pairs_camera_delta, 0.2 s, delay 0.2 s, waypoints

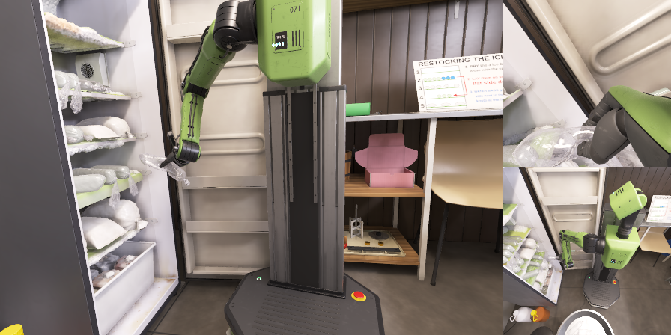R -352 -13 1082, -83 40 38, 32 -21 92, 2, tips 13 30 124, 21 44 124, 4 49 126, -13 60 121. Base. Camera 882, -5 -98 -19

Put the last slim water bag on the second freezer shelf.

position x=-2 y=-31 z=-6 rotation rx=-0.1 ry=+0.0 rz=+0.0 grip=-2 thumb thumb_x=+4 thumb_y=+23 thumb_z=-8 index index_x=-2 index_y=-10 index_z=-4 middle middle_x=+0 middle_y=-7 middle_z=-4 ring ring_x=+0 ring_y=+0 ring_z=+0 | base forward=+0 left=+0 turn_left=+0.0
